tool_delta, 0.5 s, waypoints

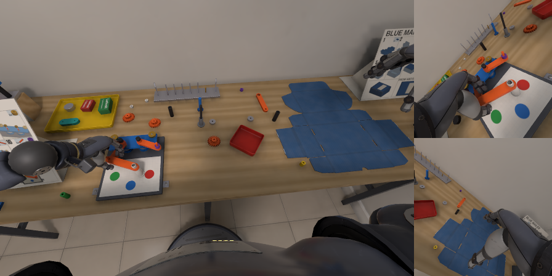R 429 266 320, 0 100 0, -14 0 99, 96, tips 15 -12 123, 21 106 124, 4 106 125, -13 107 122, -28 104 102. L -312 512 257, 6 100 -2, -26 0 -97, 34, tips 15 -22 124, 24 -71 126, 6 -72 126, -10 -41 64, -21 -39 56. Base. Camera 1393, 0 83 56, 100 0 0

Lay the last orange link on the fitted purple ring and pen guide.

R500500500t500500500 L503500468501495500501t500500500i500500500m500500500r500500502l500500503 B500500500
